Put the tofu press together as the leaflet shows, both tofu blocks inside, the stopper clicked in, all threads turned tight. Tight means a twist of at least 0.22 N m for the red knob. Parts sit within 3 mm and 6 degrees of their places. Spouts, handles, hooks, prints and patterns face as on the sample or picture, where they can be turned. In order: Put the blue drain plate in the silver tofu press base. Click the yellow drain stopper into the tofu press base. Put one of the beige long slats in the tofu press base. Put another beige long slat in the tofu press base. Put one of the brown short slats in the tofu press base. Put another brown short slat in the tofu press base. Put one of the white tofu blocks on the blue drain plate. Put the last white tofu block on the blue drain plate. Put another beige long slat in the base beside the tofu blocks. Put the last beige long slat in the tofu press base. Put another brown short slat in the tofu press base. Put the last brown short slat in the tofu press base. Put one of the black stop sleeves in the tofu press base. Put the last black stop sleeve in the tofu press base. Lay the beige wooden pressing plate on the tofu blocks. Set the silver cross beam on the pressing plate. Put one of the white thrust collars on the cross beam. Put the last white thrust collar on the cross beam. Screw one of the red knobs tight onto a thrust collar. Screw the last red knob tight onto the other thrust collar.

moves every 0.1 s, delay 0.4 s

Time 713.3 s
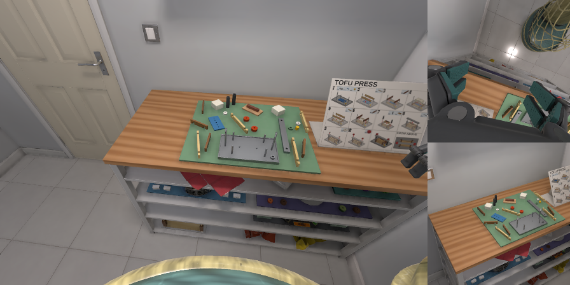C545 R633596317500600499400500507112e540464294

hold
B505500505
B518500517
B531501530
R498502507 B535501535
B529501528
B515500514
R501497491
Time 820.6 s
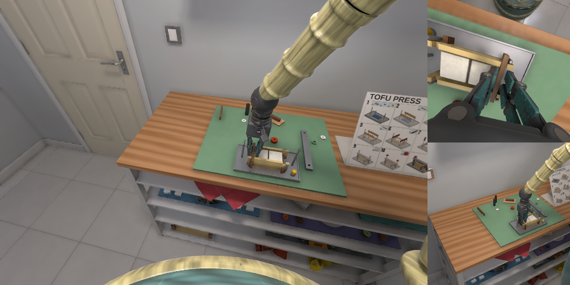C545 R540641381499600500403500524019e567483319

R497462507e509485481
R492459519e506489486
R488465531500499500500
R484481543
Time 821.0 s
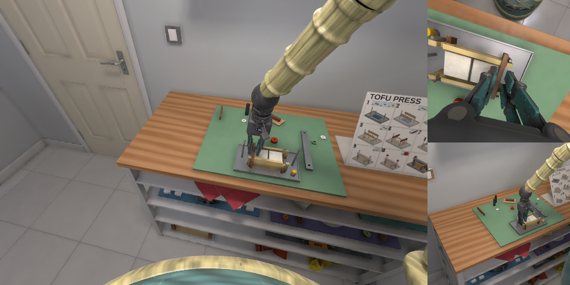C545 R541638381499600500403500524019e569482317

R481497552500498500500
R479509556500498500500
R479516555500498500500e486537538
R479519554500498500500e486541538
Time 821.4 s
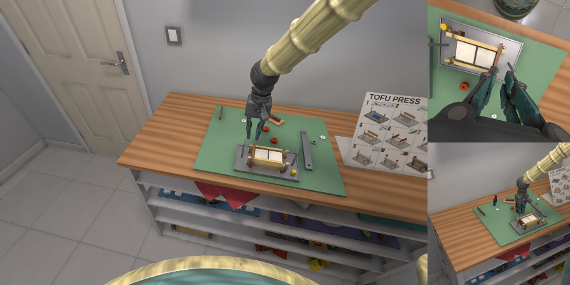C544 R538622389499600500403499523019e571477312

R480519554501497500500
R480519555
R480518554501498500500
R479518553501498500500
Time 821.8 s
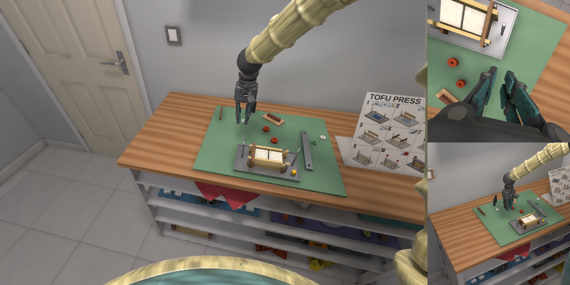C545 R530624412500600499402500521019e565490326

R480519552501498500500
R482519548501498501500
R484517541502498501500
R488515533502499500500
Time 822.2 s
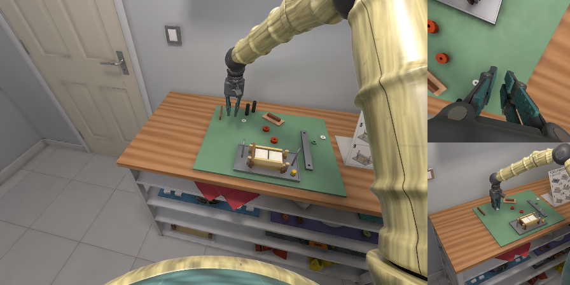C545 R522631436500600498402500518019e558509341

R490514525
R494512515
R496509508501499500500
hold
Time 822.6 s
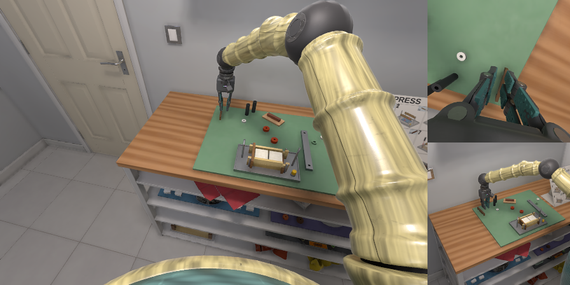C545 R515639457499600498401499515019e549532352

hold
hold
R500505500500500500511
R501510500
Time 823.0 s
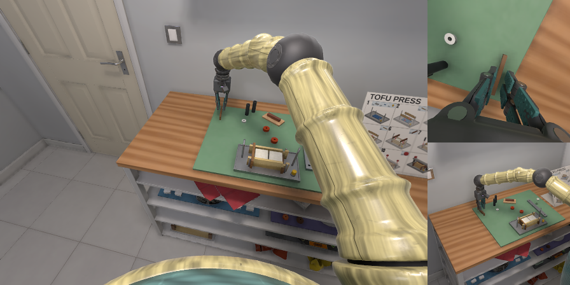C545 R512644464499600499401500514019e544545356

R501513500500501500500
R500512500e503508502
R500509500
R500506500
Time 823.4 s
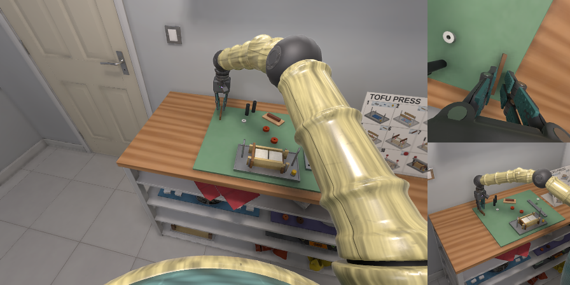C545 R512644465499600499401500514021e544545356

hold
R499501499
hold
hold
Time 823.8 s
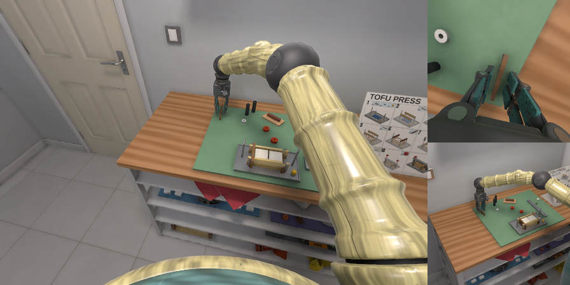C545 R512649465499600499401499515030e545549357

R500500500500500500470
hold
hold
hold
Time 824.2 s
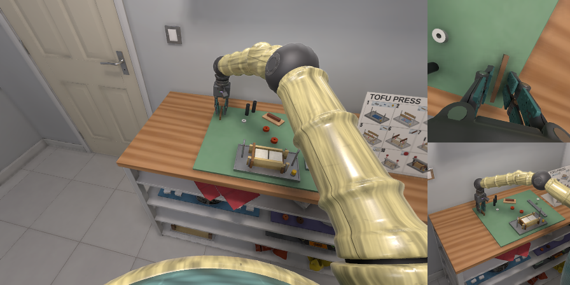C545 R512650465499600499401499515030e544549357

hold
hold
R500498500
R501492499
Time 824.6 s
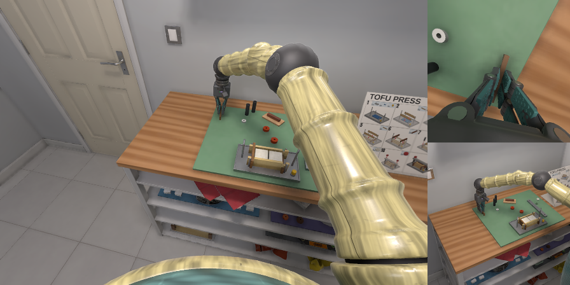C545 R512650465499600499401499515009e544549357

R503485496
R510481484
R519480471
R527481459500501500500
R532483451
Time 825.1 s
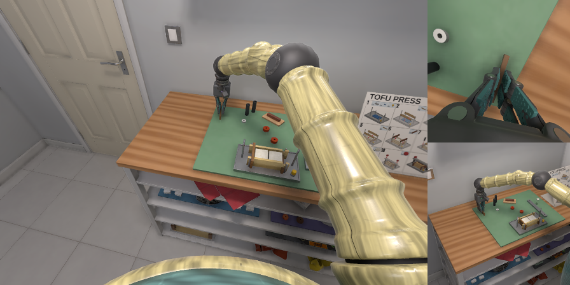C545 R513649464499600499401500515008e545548357

R535486448499502500500e534446474
R535488448e533453473
R535489448499502500500e530457472
R535488447499502500500e528459470
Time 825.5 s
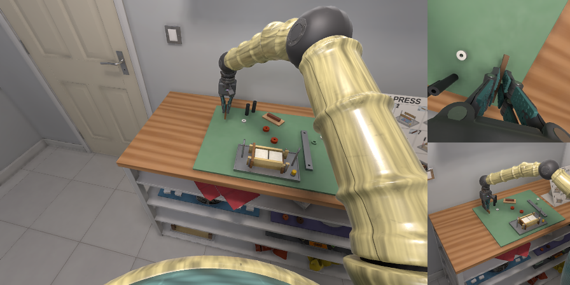C545 R520642453500600500401499515008e553528351

R534487447499502500500e527462469
R535488447498502499500e526466469
R535489448498502499500
R535489448499502500500
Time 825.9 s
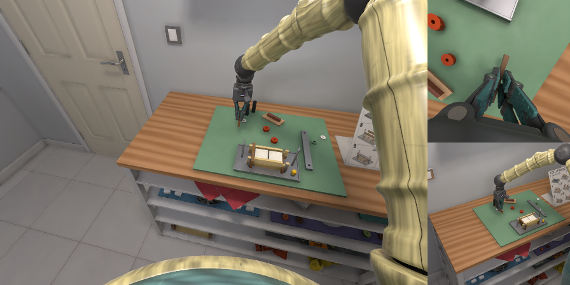C545 R534636430499600501402499518008e566506338

R534489448499502500500
R534490448
R532495452499501499500
R529501458e519486475
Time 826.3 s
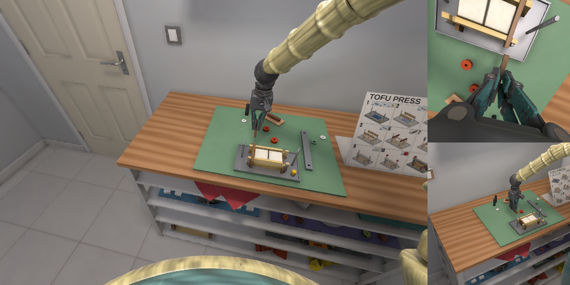C545 R549631407500600500402500521008e577490324

R522509468499501500500e515494486
R515515478499501500500e507500497
R508515489
R502511497
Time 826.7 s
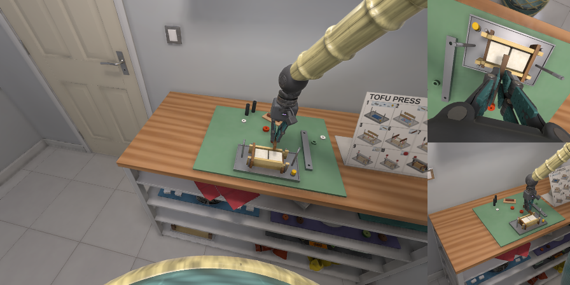C545 R562627385499600500403499523008e586479309

R500506499
hold
hold
hold
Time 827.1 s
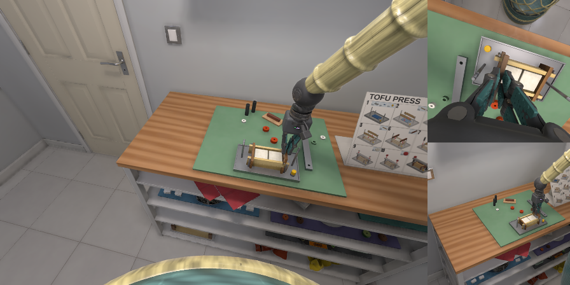C545 R569632374499600500403499524008e590478305

hold
R500501500
R500503499500501500500
R500506499
R500509500500500500500
R500512500
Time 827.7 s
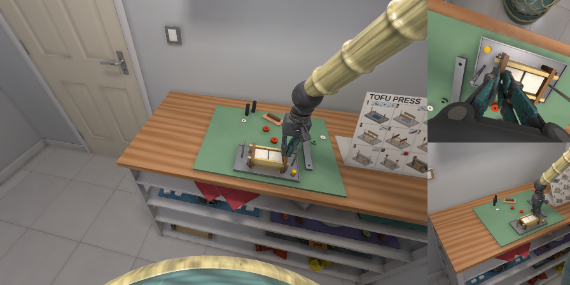C545 R569634374500600499403500524008e590478307

R500513500
R500511500
R500506500
R500502499
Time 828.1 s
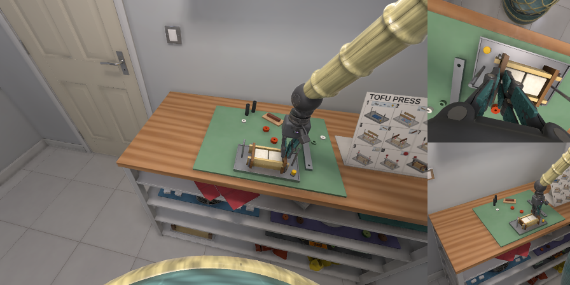C545 R569637374499600499403500524008e589480308

hold
hold
R500500500
R500500500500500500510
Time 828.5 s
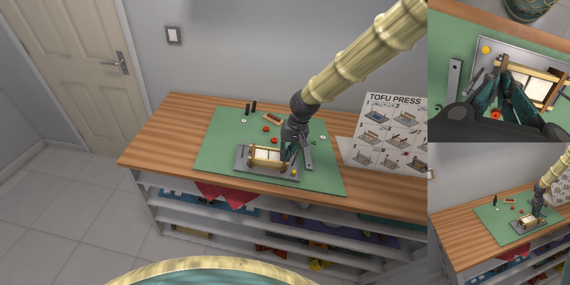C545 R570641374499600499403500524008e589482311

hold
hold
hold
R499499500
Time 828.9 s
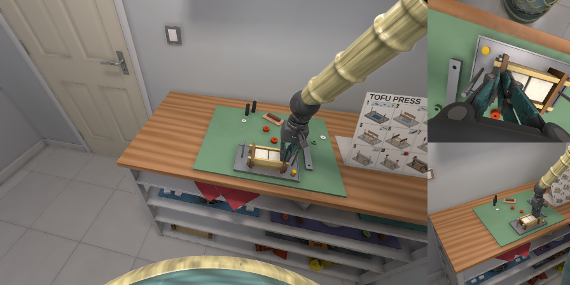C545 R570641374499600499403500524009e589482311

R499493502
R498487506500499500500
R494484519500493500500
R490486534500486500500
R487490548500476500500e515521516
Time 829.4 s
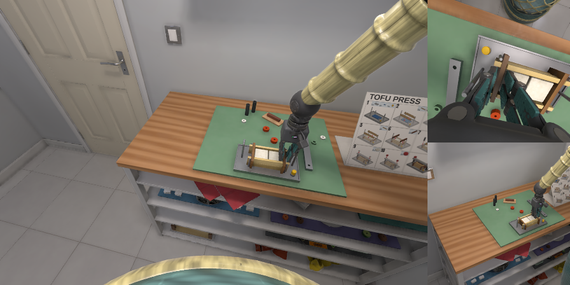C545 R570641374499600499403499524019e589482311

R486494554500468500500e519529522
R486495552500464500500e518532524
R486496549501463500500e515532524
R486497546501463500500e512533523
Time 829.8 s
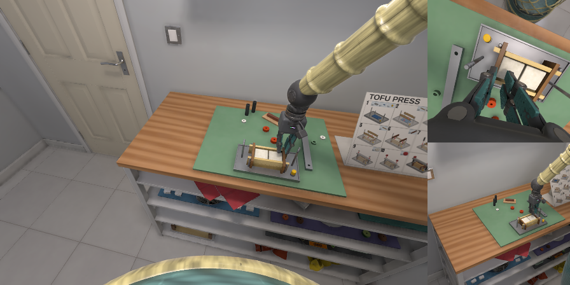C544 R567635382499600499401499513019e591483312

R487498544501462500500
R488498543501462500500
R488498542501463500500
R487498542501463500500
